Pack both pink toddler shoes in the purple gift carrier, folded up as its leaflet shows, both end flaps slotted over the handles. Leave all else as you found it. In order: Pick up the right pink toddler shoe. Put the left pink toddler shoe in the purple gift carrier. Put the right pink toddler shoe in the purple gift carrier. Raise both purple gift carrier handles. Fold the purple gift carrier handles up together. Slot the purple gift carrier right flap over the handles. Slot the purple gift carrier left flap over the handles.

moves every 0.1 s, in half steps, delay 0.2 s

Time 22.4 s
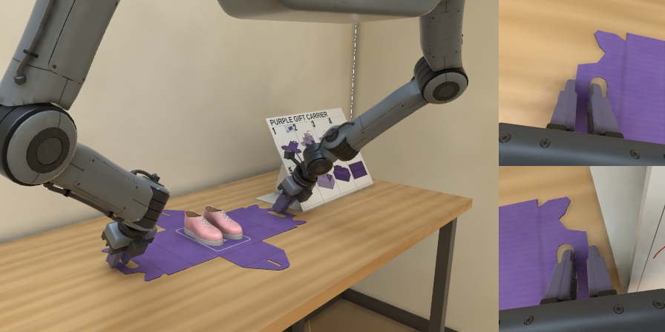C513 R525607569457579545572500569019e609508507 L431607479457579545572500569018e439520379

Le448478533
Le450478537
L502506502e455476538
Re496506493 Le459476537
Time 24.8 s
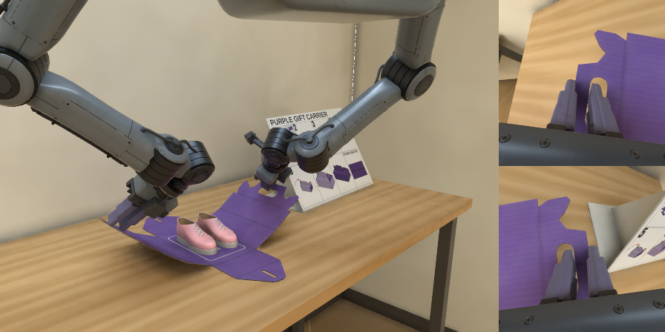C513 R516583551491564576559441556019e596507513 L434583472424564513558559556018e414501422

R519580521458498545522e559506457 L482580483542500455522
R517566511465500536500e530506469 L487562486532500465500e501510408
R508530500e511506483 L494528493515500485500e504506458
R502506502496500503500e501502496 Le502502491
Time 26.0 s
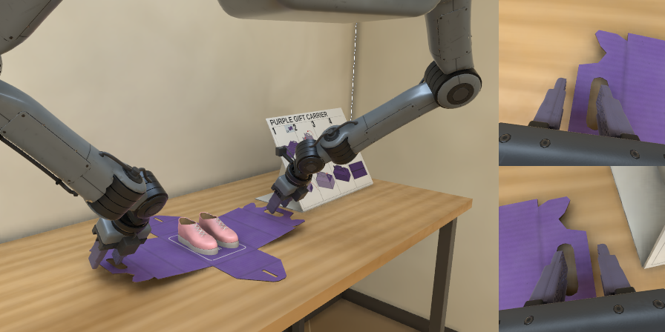C513 R522601555465578552572486568041e614510501 L429601467450578537572513569040e409501399

R501496506489500517500 L489488508506500480500
R504494509478500531500 L479476519510500459500
R504498509477500529500 L472484522505502454500
R501502504480500522500 L473498526497504456500
R501504504484500520500 L475504526493504457500e477468507
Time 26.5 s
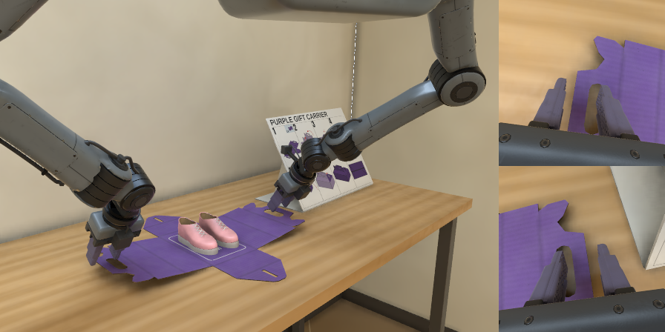C513 R523600556457577546573500569041e617508501 L427599469461583540572500569040e406497391

R501508504484500520500 L472510530490506453500e479476529
R500512502480500522500 L466522544484512444500
R499510504479500527500 L472528551484516440500
R499508504479500525500 L484524550493514444500
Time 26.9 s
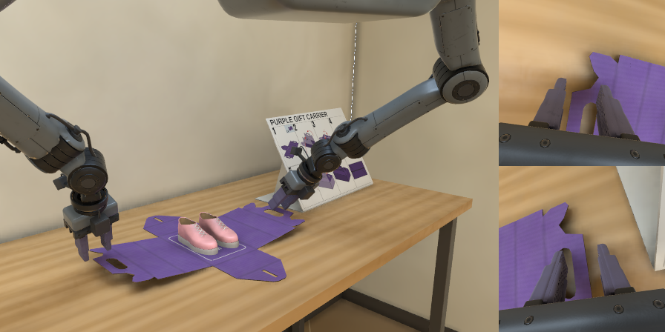C513 R523601557444575536571521567041e618508501 L421600475492592538571479567040e402490391

R497506496475500526500 L497518537504510452500
R496498493468500533500 L507504523522506457500
R492486489467500537500 L511486514533502461500
R481468488476504533500 L516468509529500472500
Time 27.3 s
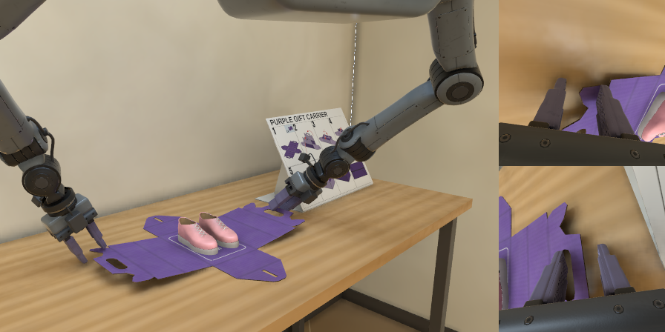C513 R522603557430568524565546561041e616508502 L417605485533589532565454561040e404494406

R475452487488508523500 L517452513519498484500
R478440490497506513500 L515444513
R484434491501504506460 L515444513504500497460
R484434491 L513446514
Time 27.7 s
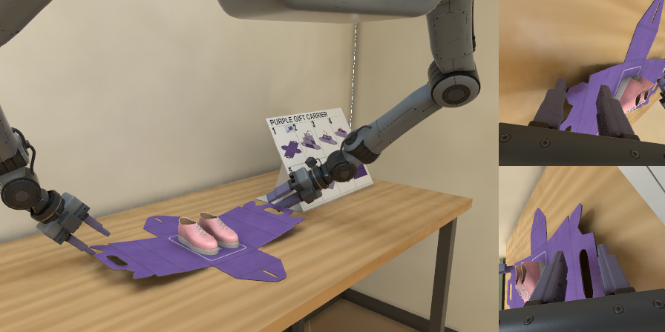C513 R519597555416552515552570549041e615509501 L420599488551572548552430550040e405496403

R485446489 L512456510
R493470493 L505474505
R497490496
hold
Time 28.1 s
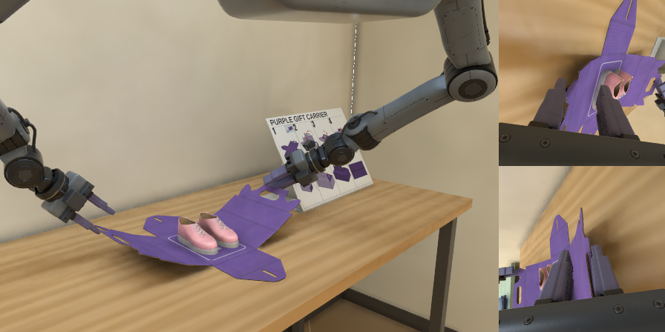C513 R515583553415550517552570549019e623506499 L423588490551571549551429549040e401491398

hold
hold
hold
hold
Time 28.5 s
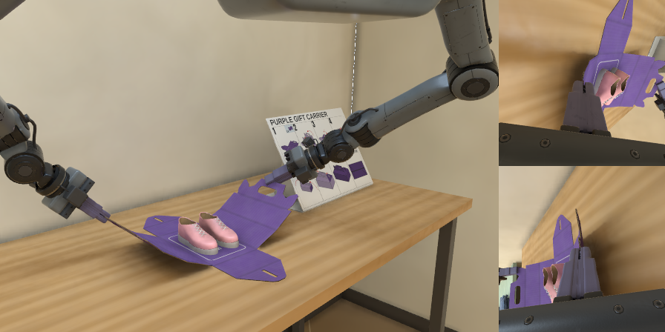C513 R515582552415550517551571548001e623505499 L423586491552570549551429548001e401491398

hold
R483472485505500495500 L518474517495498505500
R464444466509500492500 L534446534491498508500
R451438453511500492500 L547438548492500510500
R442448447511500492500 L556448554490500510500
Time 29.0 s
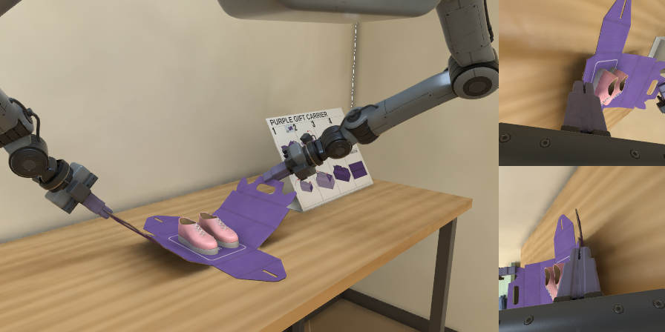C513 R513578550416552518553568550001e624505499 L425582492550573547553432550001e401490398

R434460436510500490500 L566460562490500510500
R426474429510500490500 L571476567488498511500
R424494428510498490500 L571496565488498511500
R429510431511498492500 L566508562490500510500
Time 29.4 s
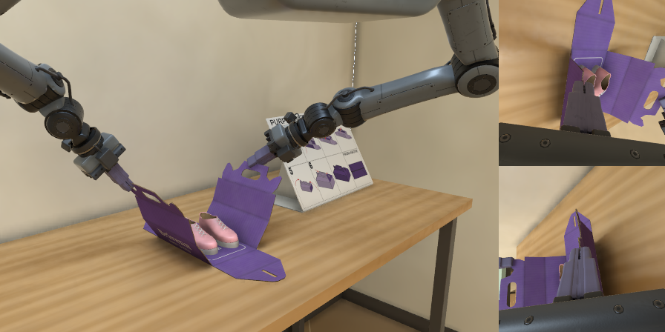C513 R502566540421557523559559555001e626504499 L436571504543580541559440555001e399487404

R434518436510498490500 L561518557488500511500
R442526445512500487500 L556528552488498513500
R451536453512500487500 L548544545486498513500
R461538461512498487500 L536552534486500513500
